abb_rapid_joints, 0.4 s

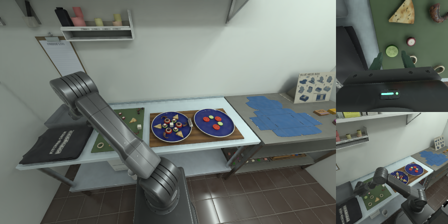R joints -49 58 67 0 55 49, 505 419 49, 0 -1 -100, 1 -100 1, 53. Torso joints 520. Base. Head -7 42. Camera -85 -6 718, 74 -9 -67, -12 -99 0
MoveAbsJ [-49.4,58.2,66.5,-0.3,55.4,49.1], vmax, fine, tool0;
g_MoveTo 53.1;
Set_torso [519.7];
Set_base [0.0,0.0,0.0];
Set_head [-6.9,42.0];

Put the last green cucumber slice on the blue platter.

MoveAbsJ [-49.4,59.3,66.6,-0.1,54.0,49.0], vmax, fine, tool0;
Set_base [0.0,0.1,0.0];
Set_head [-6.8,42.0];
